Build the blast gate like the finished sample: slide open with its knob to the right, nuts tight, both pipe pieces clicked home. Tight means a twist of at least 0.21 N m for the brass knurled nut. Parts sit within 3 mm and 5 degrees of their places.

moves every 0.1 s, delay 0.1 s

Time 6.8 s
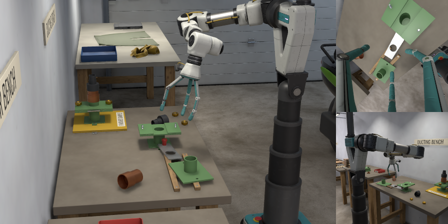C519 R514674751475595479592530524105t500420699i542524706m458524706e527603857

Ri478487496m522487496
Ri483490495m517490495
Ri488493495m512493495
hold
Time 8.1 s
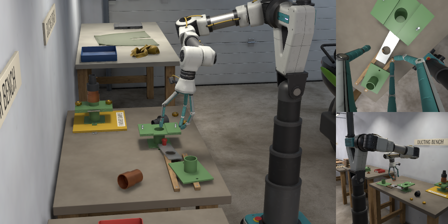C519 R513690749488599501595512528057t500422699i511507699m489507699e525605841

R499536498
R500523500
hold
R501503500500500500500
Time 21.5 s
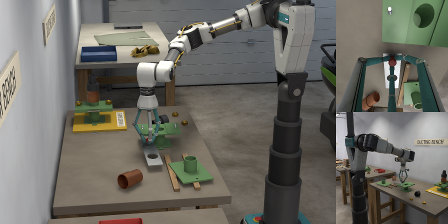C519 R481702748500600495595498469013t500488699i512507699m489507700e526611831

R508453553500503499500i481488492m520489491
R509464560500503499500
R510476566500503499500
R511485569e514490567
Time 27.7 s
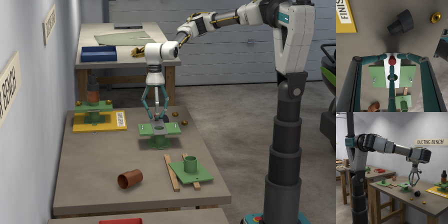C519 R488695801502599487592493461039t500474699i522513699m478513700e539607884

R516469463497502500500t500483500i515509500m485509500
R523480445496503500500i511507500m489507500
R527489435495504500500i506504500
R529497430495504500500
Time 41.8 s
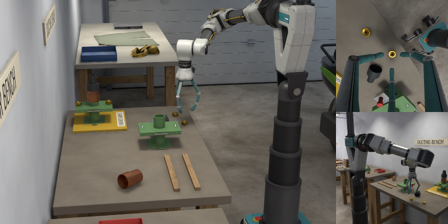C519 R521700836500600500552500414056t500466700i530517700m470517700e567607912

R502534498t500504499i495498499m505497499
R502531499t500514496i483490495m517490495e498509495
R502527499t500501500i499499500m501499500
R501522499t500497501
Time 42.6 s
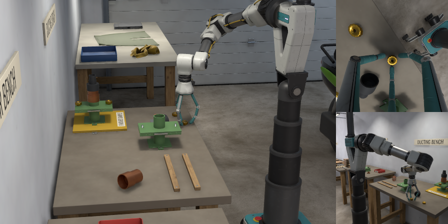C519 R521715836500600500552500414045t500471699i525514699m475514699e566613909

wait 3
Rt500505500i495497500m505497500
Rt500511500i490494500m510495500
Rt500512500i489494500m510494500
Rt500507500i495497500m505497500
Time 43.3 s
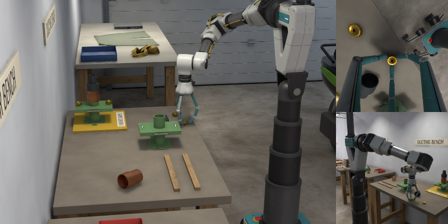C519 R521715835500600500552500414030t500479699i518511700m482511700e566613909

Rt500503499i495497498m505497498
Rt500507497i489493495m511494495
Rt500511496i484491494m515491494
Rt500511496i485492494
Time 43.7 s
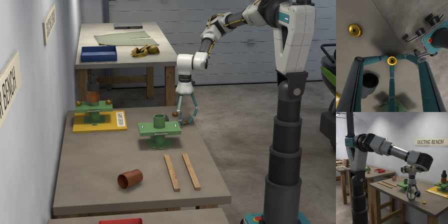C519 R521715835500600500552500414025t500481699i517509699m483510699e566613909

R501492499
R501480498500499501500
R500469491500490503500
R498464479500476507500i486493495
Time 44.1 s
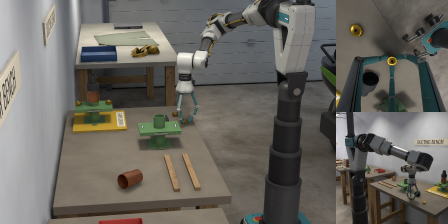C519 R521714835500600500552500414025t500481698i516509699m483510699e566612910

R497465467500462511500
R496469458501453514500
R496473454502448516500
R496476451505445516500
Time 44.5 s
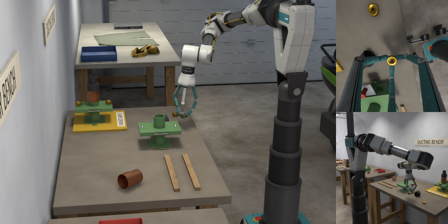C519 R519702826489599498580508441025t500481698i516509699m483510699e564611909

R494476449507443514500
R493475447510441511500e469499473
R491475447511441506500e462492465
R490475446513441501500
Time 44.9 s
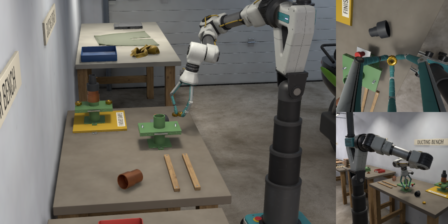C519 R516695810477597494597523499025t500481698i516509699m483510699e557613902

R489475448513442495500
R489475449513443491500
R490476451511445489500
R490477453509447488500
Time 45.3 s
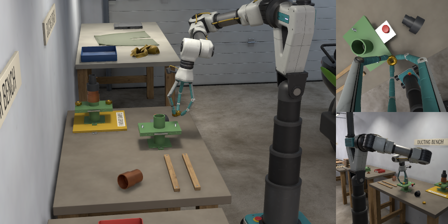C519 R512688794485599496579514559025t500481698i516509699m483510699e542608888

R492484459507455489500
R494495469504466491500
R497506480502478494500i485494495
R499511490
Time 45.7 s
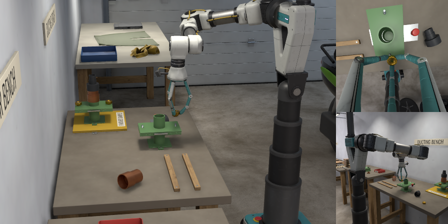C519 R510684782498600499544501590025t500481698i516509699m483510699e532602872

R501511496
R501510499
R501508500
hold
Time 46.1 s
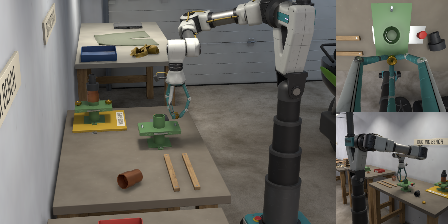C519 R510688780500600499538501592025t500482698i516510699m483510699e531604869

hold
hold
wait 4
R501500499
R501502499t500509498i486493495m516491494
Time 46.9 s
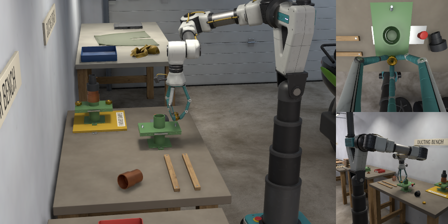C519 R510689781500600499538501592025t500482698i516510699m483510699e531604869

R501504498
R501505498
R500505498
R500505499
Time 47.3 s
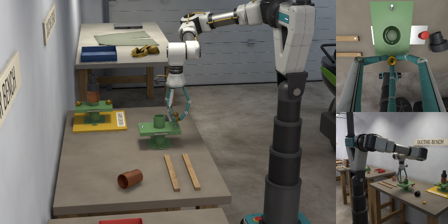C519 R510691780500600499538501592025t500481699i516509699m483510699e531605869

R501506499
R502506499
R502506499
R501506499
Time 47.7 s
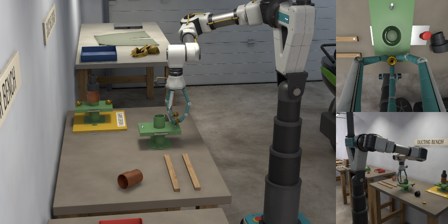C519 R509693780500600499538501592025t500481699i516509699m483510699e531606868

R501505499
hold
hold
hold
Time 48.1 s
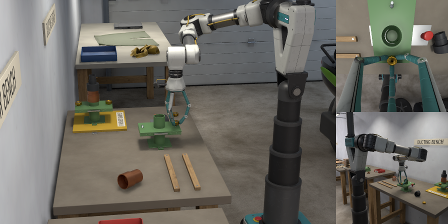C519 R509695780500600499538501592025t500481699i516509699m483510699e532607868

R503499500501502503500
R504499500501505505500
R505499500499515508500
R505498500497527509500
R506498501493543512500t500510497i484495495m514492495
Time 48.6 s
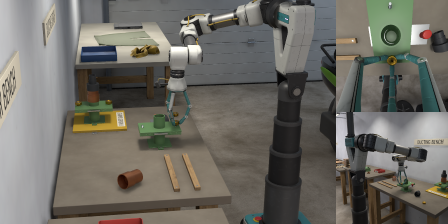C519 R510695780496600500543502590025t500481699i517508699m484510699e532608869

R506497501490557513500
R505497500488568510500
R504497500487573505500
R503497499485576501500i484497495m512491496
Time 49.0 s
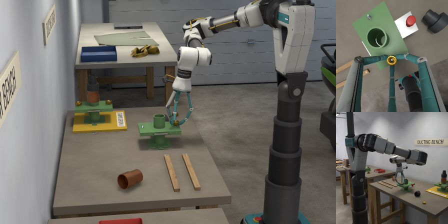C519 R510695780483598497582516555025t500480699i517508699m485509698e535614872

R502497499485576499500
R502497499484577498500
R502497499484576498500
R501498499484577498500
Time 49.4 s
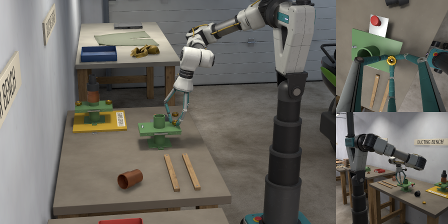C519 R510694781480598497597519486025t500480699i516508699m483509699e539623872

R501498499484576498500t500511496i487497496m515491494e515527498
R501498499484577498500
R501498499484576498500m517490493
R501498499484577498500
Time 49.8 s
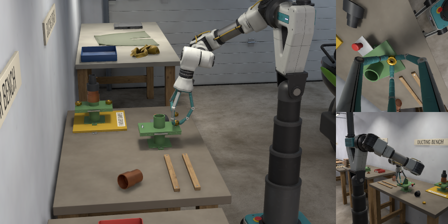C519 R510694781480598497546506411025t500482698i515509698m482510700e544632871

R501498499484576498500
R501498499484577498500t500508498i485496496m515488493
R501498499484576498500
R501498499484576498500
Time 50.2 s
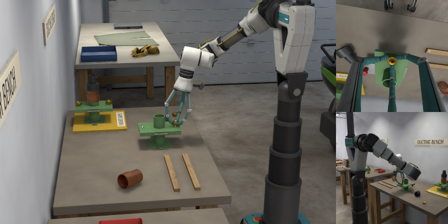C519 R510694781480598496466490406025t500483698i516509699m483511700e550642868

R501498499484576498500e522526488
R501499500484577498500e515516493
R501499500484577498500e508508498
R501499500484577498500m517488493e504504500
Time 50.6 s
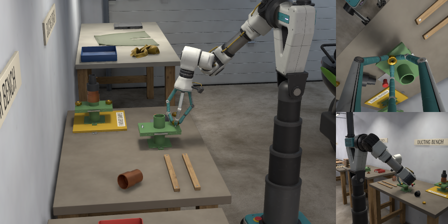C519 R510694780480598496409480464025t500482698i516510699m483510700e557651863

R501499500484576498500e503502501
R501499500484576498500e501501501
R501500500485575498500t500507498m514488493e500499502
R501500500486569498500e504504499
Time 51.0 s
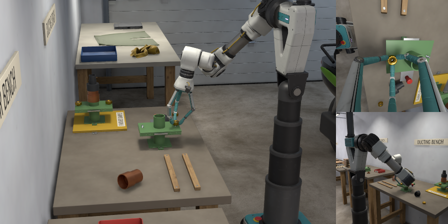C519 R510694780479598496413483546025t500482698i517509700m484511699e558652862

R502500500488560498500
R502499500491545499500
R502499500494531500500t500508498i483497494m512489496
R502499500496517500500
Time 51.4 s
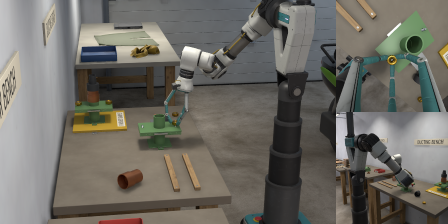C519 R510694780480598497461495592025t500481698i518508700m485510697e560655860

hold
hold
R502499499500501501500
Ri482498494m512489496
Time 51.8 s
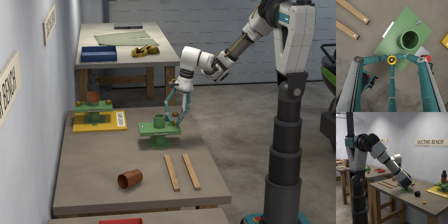C519 R510694780479598497476498597025t500480698i517508700m485509697e562657859

hold
hold
R503499499501498500500t500507498i487498495m509492497
R504498499501495500500t500502500i495500499m503497500
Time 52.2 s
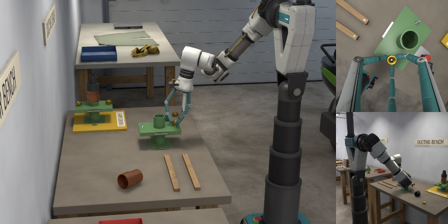C519 R510694780479598497476498597025t500480698i517508700m485509697e562657859

R504495500503487501500t500499500i501500500m499500500e493492508
R504493500504477501500t500499500i501501500m499501500e488486513
R502490499508459502500t500498500i501500500m498501500e478474519
R501489499512443502500e467458526
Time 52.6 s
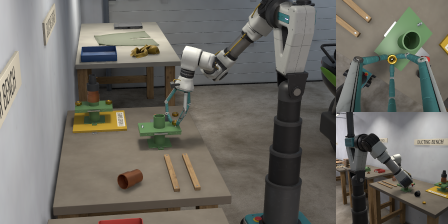C519 R510693781479598497466495594028t500479699i520510700m484509698e560655860

R501491499514432502500t500499500i501501500e465452527
R501495500515427502500t500499500i502502499m498501501e470454525
R502498500515426502500m497502501e476460520
R502498500515425502500t500499500
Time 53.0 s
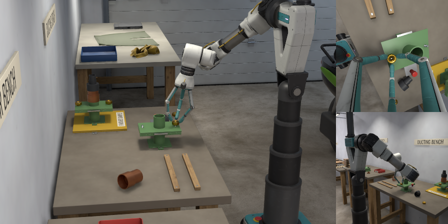C519 R510691780478598497417483553031t500477699i520510700m482510698e550643867

R501499500516425502500t500499501i500501500m498501501
R501499500516425502500
R501499500516425502500
R501499499516425502500e485468508
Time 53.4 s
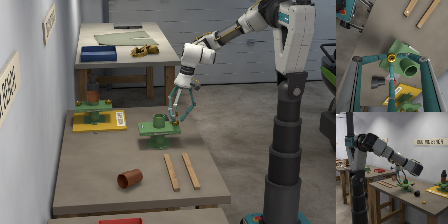C519 R510691781479598496406479473036t500476700i521512699m479512699e544632871

R501498499516425503500
R501499499516425503500
R501499499516424502500e491477505
R501499499516424502500
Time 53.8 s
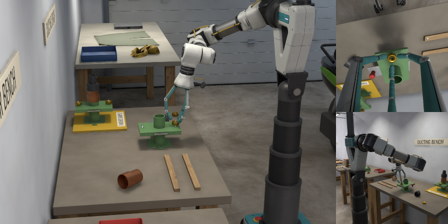C519 R510691780479598496448486416036t500476700i521512699m479512699e540623873

R501498500516424502500
R501498500516425502500
R501499499516425502500
R501499499516425503500
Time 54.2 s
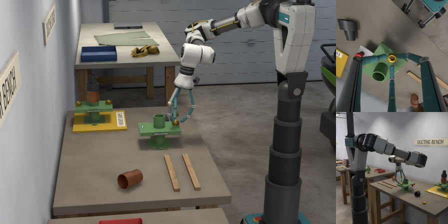C519 R510691780480598497527502404036t500476700i521512699m479512699e537616873

R501499499515424503500e491472500
R502499499515424503500
R501499500516425502500
R502499499516425502500
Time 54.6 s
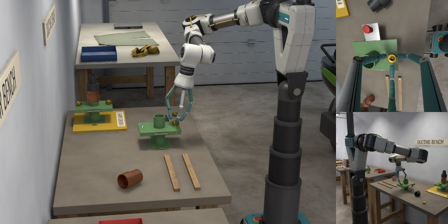C519 R510691780480598497592518465036t500476700i521512699m479512699e534608872

R501501499516425503500
R501503499515426503500
R501506499514432503500
R501507500513441502500
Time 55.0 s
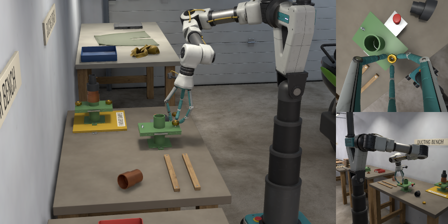C519 R510692780480598497587519545036t500476700i521512699m479512699e531600871

R501507499510455501500
R501505499507469501500
hold
R502501500501492501500
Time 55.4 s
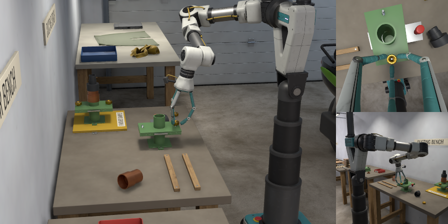C519 R510694780480598498553513584036t500476700i521512699m479512699e530597869

R502500499500497500500
hold
R501499499
hold
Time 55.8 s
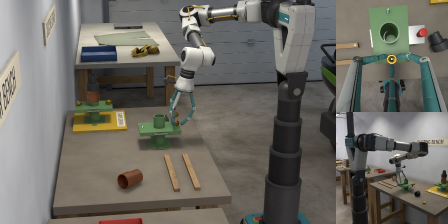C519 R510694780479598497544512589036t500476700i521512699m479512699e530596869

Rt500504500i498499500m502499500
R500499499500502500500t500506500i496498500m504498500
R500499499499505500500m504498500
R500499500497515500500t500500499i496498500m504498500e501501502
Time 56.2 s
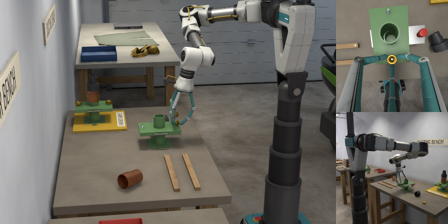C519 R510694780479598497544512589030t500479700i519511699m482511699e530596869

R501499500495526499500t500506498i495497499m504497499
R501499500491543499500t500511496i490494496m509494496
R501499499488558498500t500511497
R501499500486568498500i489496496m509494496
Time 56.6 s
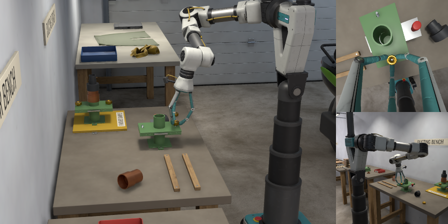C519 R510694780480598497569516570026t500480699i518509699m484510699e530598870

R502499500485573497500i490497497m508494497
R502499500485574497500i490498498m508493497
R502499499485575498500t500511497i490497497m510492496
R502499499485575498500t500512496i488496497m512491495
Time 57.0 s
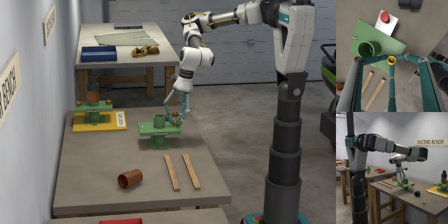C519 R510695780481598497598519499025t500480699i517509698m484510699e532606871

R502499499484575498500t500513496i487495497m514491495e511525506
R502499499484575498500i488496497
R502499499484575498500m514490494
R502499499484575498500m515490494
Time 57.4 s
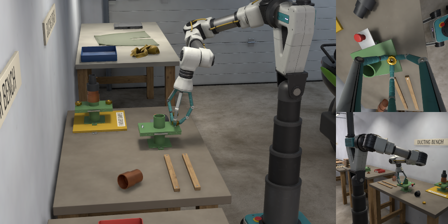C519 R510695780481598497566511426025t500481699i515509698m483510699e536614872

R501499499484575498500
R501499499484575498500e514526503
R501499499484575498500
R501499499484575498500
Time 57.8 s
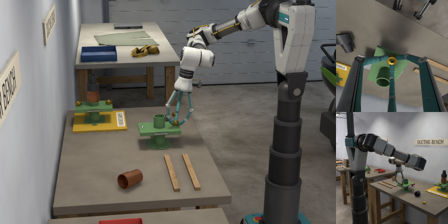C519 R510695780480598496502497400025t500482698i516510698m483510700e540623873

R501500499484575498500t500509498i487494496m515488493
R501500499484575498500
R501500499484575498500e518529496
R501499499485575498500
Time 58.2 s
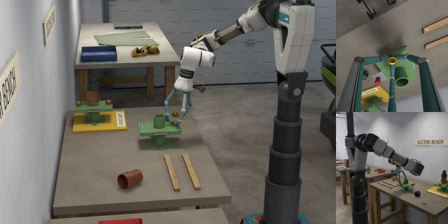C519 R510695780480598496423482439025t500483698i516510698m483511700e544632872

R501499499485575498500
R501500500485575498500i486495495
R501500500484575498500
R501500500484575499500e526533487
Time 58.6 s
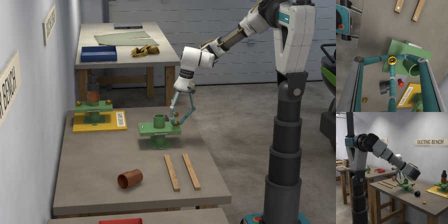C519 R510694780480598497402480507025t500483698i517510699m484511699e550642868

R501500500485574499500i485496495
R502500500486568499500
R502500500488559498500
R502500500491544499500i484498495m512488495e518520487
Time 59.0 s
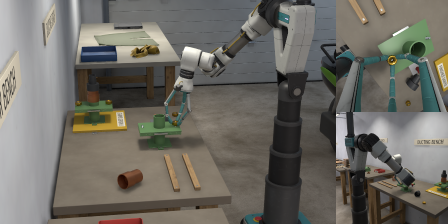C519 R510695780479598497444491582025t500482698i518509699m485511698e558652862

R502500500494531499500
hold
hold
R502500500500503501500
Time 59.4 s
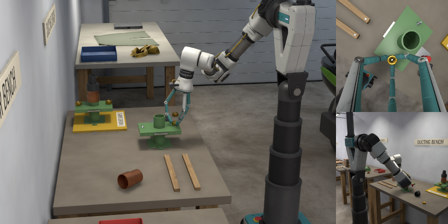C519 R510695780480598497475498597025t500481699i518509699m485510697e562658858

hold
Ri483499495m511488496
hold
Rt500508498i487499496m508491497
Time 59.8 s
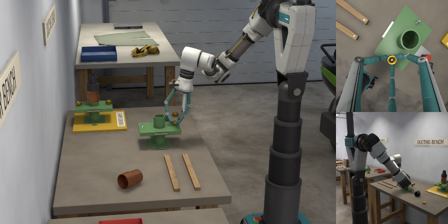C519 R510695780479598498477497597025t500481699i518509699m485510697e563658858

R503499500500498500500t500503499i496500499m503497499
R503498500501495500500t500499500i501500500m500501500
R503496500502487501500t500499500i501501500m499501500
R503493500505476501500t500499500i501501500m498501500
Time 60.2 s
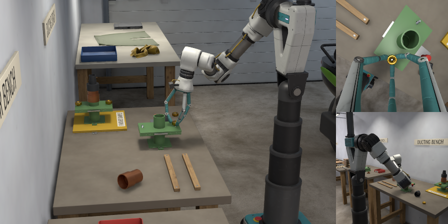C519 R510695780479598497476497597027t500480699i519509699m485510698e563658858

R502490499509457502500t500499500i501501500m498501500e473468523
R501488499512441503500m499500500e464456529
R501491500515429503500t500498500i501501500m499500501e463451530
R502495500516424502500t500498500m498501501e470456526
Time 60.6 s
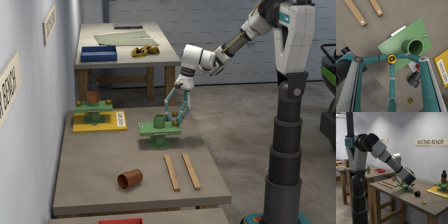C519 R510692780478598497442489581031t500478699i521510700m483511698e556651863

R502498500516422502500i500501500m497501501e475460520
R501499500516421502500t500499500i500501500
R501499500517421502500m498500501
R501498499517421502500
